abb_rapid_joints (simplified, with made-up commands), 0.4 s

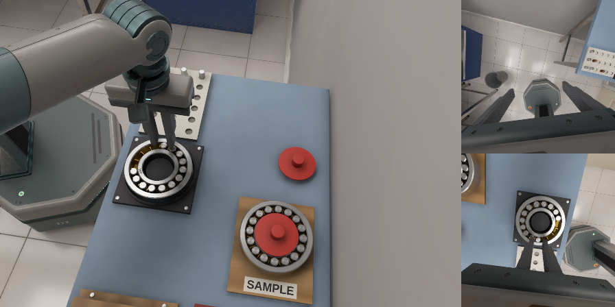R joints 106 77 -116 114 -91 79 -33, 487 -483 51, 0 0 -100, -93 36 0, 22. L joints 109 16 -90 103 -71 91 -93, 519 -14 252, 0 0 -100, 0 -100 0, 128. Torso joints 692. Camera 511 -854 620, 15 48 -87, 97 -23 4
T_ROB_R: MoveAbsJ [106.1,76.6,-116.3,113.5,-90.9,78.7,-32.9], v10, fine, tool0;
T_ROB_R: g_MoveTo 21.8;
T_ROB_L: MoveAbsJ [109.0,15.5,-89.7,102.5,-71.0,91.3,-92.6], v10, fine, tool0;
T_ROB_L: g_MoveTo 128.0;
Set_torso [691.9];

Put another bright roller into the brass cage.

T_ROB_R: MoveAbsJ [106.0,68.0,-116.2,119.0,-90.4,77.1,-19.5], v200, fine, tool0;
T_ROB_L: MoveAbsJ [108.9,15.5,-89.8,102.7,-71.2,91.1,-92.6], v10, fine, tool0;
Set_torso [694.0];
